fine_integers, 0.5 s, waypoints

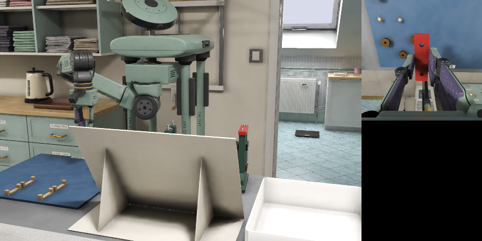R 605 -69 1009, 0 -1 -100, 5 -100 1, 24. Base. Camera 1814 731 1358, -92 -33 -22, -34 94 -1
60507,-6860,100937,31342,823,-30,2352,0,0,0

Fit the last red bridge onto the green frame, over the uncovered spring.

60317,10663,108691,31394,1279,-25,1788,-5,-15,1
